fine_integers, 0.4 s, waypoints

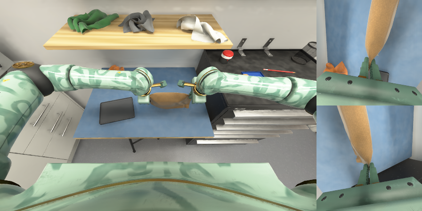R 467 -175 933, 40 1 -92, 92 0 40, 5. L 465 61 933, 40 0 -92, -92 0 -40, 6. Base. Head 0 58. Camera 127 0 1381, 53 0 -85, 0 -100 0
46685,-17487,93315,19937,20001,4252,521,46516,6100,93316,-19894,20002,-4215,649,0,0,0,-10,10126

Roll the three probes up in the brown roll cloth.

49760,-17495,93543,19148,19218,5377,699,49585,6152,93521,-19141,19187,-5340,641,-8,0,0,-10,10118
